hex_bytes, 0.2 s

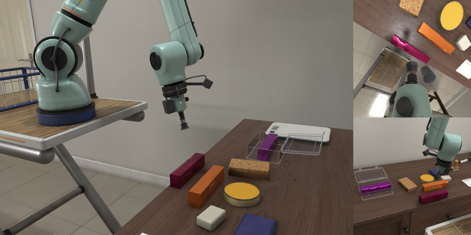R 15 255 794, 21 97 -9, 30 -15 -94, 40. Camera 395, -1 27 96, 100 3 0

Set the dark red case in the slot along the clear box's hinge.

7AD7E89007F07CE8AE000
